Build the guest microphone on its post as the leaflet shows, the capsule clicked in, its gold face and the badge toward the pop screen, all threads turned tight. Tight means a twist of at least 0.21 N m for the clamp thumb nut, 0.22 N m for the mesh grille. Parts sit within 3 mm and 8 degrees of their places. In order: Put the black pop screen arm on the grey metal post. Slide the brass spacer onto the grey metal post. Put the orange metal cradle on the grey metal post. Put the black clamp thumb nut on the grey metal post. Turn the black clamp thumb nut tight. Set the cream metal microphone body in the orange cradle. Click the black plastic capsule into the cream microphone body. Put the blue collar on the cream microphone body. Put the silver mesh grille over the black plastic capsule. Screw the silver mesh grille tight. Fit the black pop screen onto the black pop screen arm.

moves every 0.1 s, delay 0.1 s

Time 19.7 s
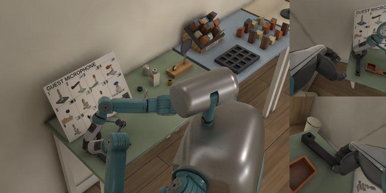C543 R437837526500600500430500429020t515527624i524563625m506562625e523794551 L453795485514591539599491486043t515483624i524424625m506425625e472800411

R528458495500493499500 L485489478498516510500e489484461
R534459494499493499500 L484489478499516510500
R538461493499493499500 L484489478499516510500
R539463493499493499500 L485488478500516510500
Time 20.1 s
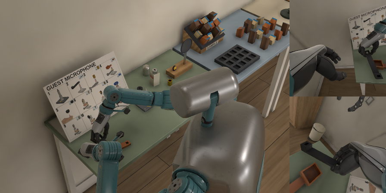C543 R450819524499600500437500422019t516528624i524562625m506563625e528793558 L447790476508594533593505463044t515483624i524424625m506425625e467794396

R539466494500493499500t501524492m500486494 L485488477501516510500
R537470494500493499500t497519493i500497499m500482492 L485489477501516510500
R529477495500495499500 L484489477502516510500
R520485496499497499500 L484490477503516510500
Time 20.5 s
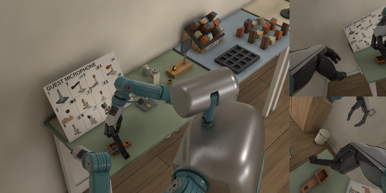C543 R465806521499600501445500417010t519533623i522552621m506566626e534792565 L440785466502594533580519442044t515483624i524424625m506425625e468790381

R510492498499498499500t496517494m499483493 L484490477503516510500
Rt495516495i500500501m499484494 L485490477504516510500
Rt495515495i500501501m500485494 L485490478505516509500
Rt495512496m500486494 L485491479505514508500
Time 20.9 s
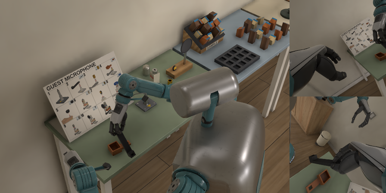C543 R469803521500600500447500415010t518533623i522551622m505566626e535791566 L433781457497592539560532427044t515483624i524424625m506425625e473787368

Rt495510497i500502501m500486495 L488493483504511506500
Rt496509497i500503501m500487495 L492495489502508504500
Rt496508497m500488495 L496497494501504502500
Rt497508498i500502501m500489496
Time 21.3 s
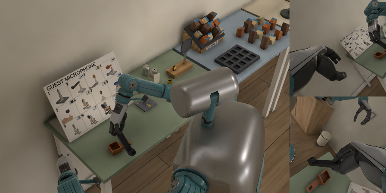C543 R469803521500600500447500415014t515531624i522554623m507566626e535791566 L428778451496590544546541421044t515483624i524424625m506425625e476785363

Rm499488495
Rt500514496i500499499m499486494
Rm499487495
Rt501516495i500498499m499487495
